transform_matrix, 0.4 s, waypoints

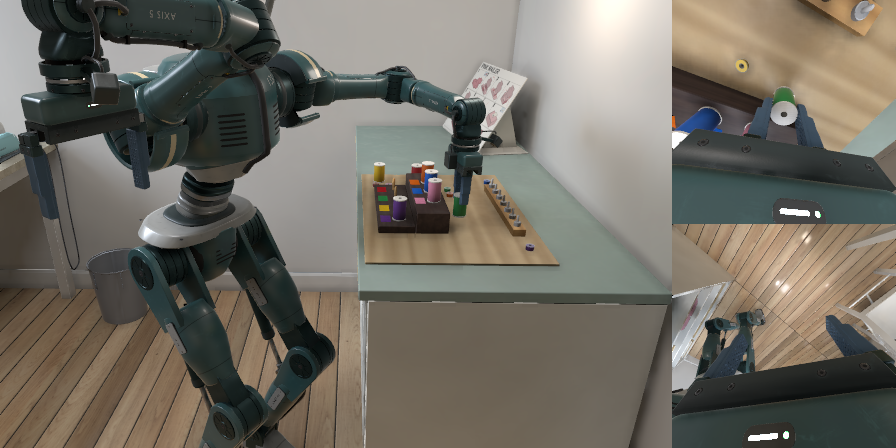R 340 -486 338, 0 0 -100, 0 -100 0, 110. L 434 386 81, 0 0 -100, 70 -71 0, 32. Base. Camera 934 -822 568, -54 74 -40, 81 59 0
right matrix: 1.000 0.000 0.000 0.340 0.000 -1.000 0.000 -0.486 0.000 0.000 -1.000 0.338; gripper: 0.110
left matrix: 0.715 0.700 0.001 0.434 0.700 -0.715 -0.005 0.386 -0.002 0.004 -1.000 0.081; gripper: 0.032
base: 0.000 0.000 0.000

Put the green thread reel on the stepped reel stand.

left matrix: 0.715 0.699 0.002 0.393 0.699 -0.715 -0.006 0.391 -0.003 0.006 -1.000 0.190; gripper: 0.026
